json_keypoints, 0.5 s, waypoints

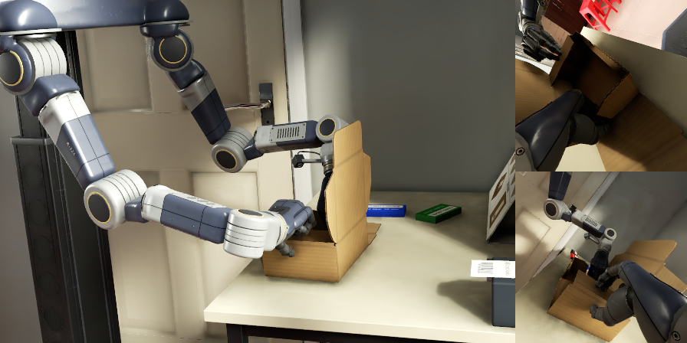R 504 -8 83, -6 65 -76, -7 76 65, 33, tips 15 22 124, 24 70 126, 6 70 125, -10 40 67, -21 39 60. L 502 216 22, 25 15 -96, -5 99 14, 0, tips 17 -40 124, 21 -54 127, 3 -51 122, -10 -41 65, -22 -39 60. Base. Camera 1125 -1115 498, -52 83 -21, 85 51 -7
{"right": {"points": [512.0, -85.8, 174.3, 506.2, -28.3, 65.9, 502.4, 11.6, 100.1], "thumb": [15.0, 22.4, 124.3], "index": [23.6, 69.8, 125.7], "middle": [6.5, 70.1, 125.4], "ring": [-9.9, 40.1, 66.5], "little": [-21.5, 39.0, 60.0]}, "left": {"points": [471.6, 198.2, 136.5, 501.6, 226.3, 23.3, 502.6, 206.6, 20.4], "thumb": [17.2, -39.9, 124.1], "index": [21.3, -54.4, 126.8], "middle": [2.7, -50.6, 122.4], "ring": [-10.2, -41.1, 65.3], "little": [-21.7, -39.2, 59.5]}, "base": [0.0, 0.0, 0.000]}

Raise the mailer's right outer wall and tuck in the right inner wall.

{"right": {"points": [509.5, -43.7, 184.8, 506.0, -17.9, 66.2, 502.7, 17.0, 79.8], "thumb": [14.8, 28.6, 123.2], "index": [23.7, 70.3, 124.9], "middle": [5.6, 69.5, 124.7], "ring": [-10.8, 40.2, 66.0], "little": [-20.5, 39.1, 59.4]}, "left": {"points": [473.1, 201.3, 122.6, 501.3, 229.5, 9.0, 502.5, 209.5, 6.1], "thumb": [17.7, -58.0, 116.6], "index": [21.8, -57.9, 127.8], "middle": [4.3, -42.4, 118.6], "ring": [-9.8, -39.9, 66.6], "little": [-21.1, -39.2, 60.4]}, "base": [-0.1, 0.1, 0.000]}
